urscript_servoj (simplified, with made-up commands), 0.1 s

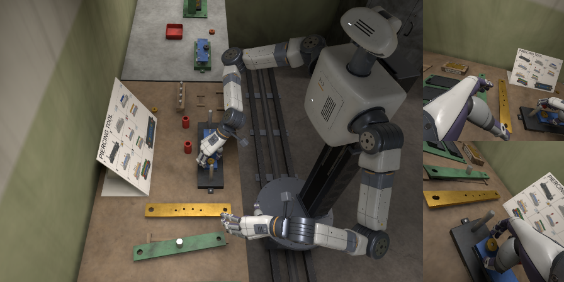R joints 59 35 -83 111 30 -71 65, 521 -61 76, 0 -1 -100, 97 26 0, 51, tips 15 14 124, 24 80 125, 6 80 125, -10 41 62, -22 39 57. L joints 9 39 9 116 72 -70 38, 519 252 229, 7 -77 -64, -100 -9 0, 96, tips 15 12 123, 21 -106 124, 4 -106 125, -13 -107 122, -28 -104 102. Torso joints 732. Base. Camera 788 676 1219, -21 -58 -79, -96 28 4
right: servoj([1.0331, 0.6136, -1.4418, 1.9351, 0.5155, -1.2470, 1.1407])
right: rq_move(120)
right: set_thumb([0.015, 0.014, 0.124])
right: set_index([0.024, 0.080, 0.125])
right: set_middle([0.006, 0.080, 0.125])
right: set_ring([-0.010, 0.041, 0.062])
right: set_little([-0.022, 0.039, 0.057])
left: servoj([0.1528, 0.6834, 0.1534, 2.0161, 1.2550, -1.2199, 0.6590])
left: rq_move(0)
left: set_thumb([0.015, 0.012, 0.123])
left: set_index([0.021, -0.106, 0.124])
left: set_middle([0.004, -0.106, 0.125])
left: set_ring([-0.013, -0.107, 0.122])
left: set_little([-0.028, -0.104, 0.102])
set_torso([0.732])
set_base([0.000, 0.000, 0.0000])

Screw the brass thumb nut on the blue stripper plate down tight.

right: servoj([1.0413, 0.5995, -1.4366, 1.9073, 0.5277, -1.2397, 1.1269])
right: set_thumb([0.014, 0.014, 0.124])
right: set_ring([-0.010, 0.041, 0.064])
right: set_little([-0.021, 0.039, 0.059])
left: servoj([0.1531, 0.6833, 0.1533, 2.0149, 1.2555, -1.2198, 0.6581])
set_base([0.000, 0.000, -0.0001])
